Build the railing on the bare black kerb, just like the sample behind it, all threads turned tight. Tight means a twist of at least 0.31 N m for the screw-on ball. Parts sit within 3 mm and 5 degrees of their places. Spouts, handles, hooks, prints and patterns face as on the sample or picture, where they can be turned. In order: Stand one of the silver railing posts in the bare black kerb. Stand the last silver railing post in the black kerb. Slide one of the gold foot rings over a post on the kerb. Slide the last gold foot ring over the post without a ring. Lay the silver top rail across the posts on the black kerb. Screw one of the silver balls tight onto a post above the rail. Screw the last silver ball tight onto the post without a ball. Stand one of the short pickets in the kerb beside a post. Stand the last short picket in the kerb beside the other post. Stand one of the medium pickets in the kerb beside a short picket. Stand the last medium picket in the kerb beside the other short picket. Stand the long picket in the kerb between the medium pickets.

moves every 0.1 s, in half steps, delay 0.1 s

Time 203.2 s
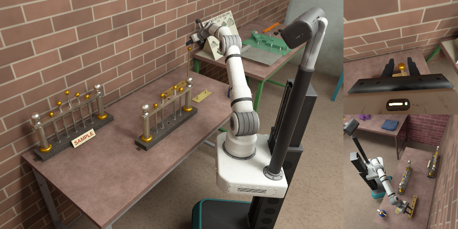C536 R531689717448564556574500567037e574641593

R500540500
R500544500
R500536500
R500524500
R500510500
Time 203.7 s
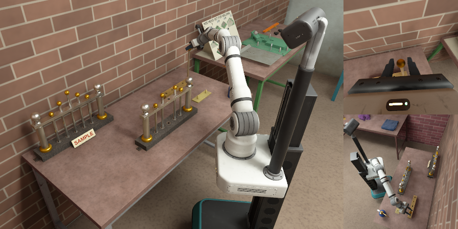C536 R531698717448564556574500567037e574642594

hold
hold
R500500500500500500463
hold
hold
hold
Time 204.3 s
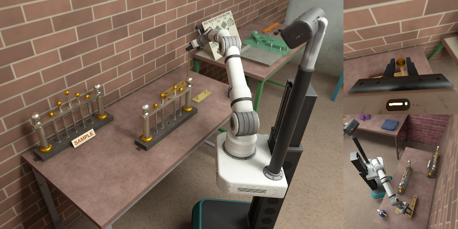C536 R531699717448564556574500567026e574643594

hold
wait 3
R502484499
R502468499
R500450500
R499442498
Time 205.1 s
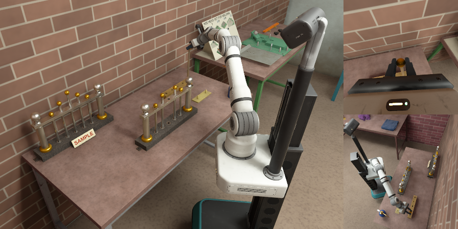C536 R531696717448564556574500567024e574642593

R496438488500498500500
R494438475500496500500
R486438449501492502500
R478440425500488500500
R472440407500486500500
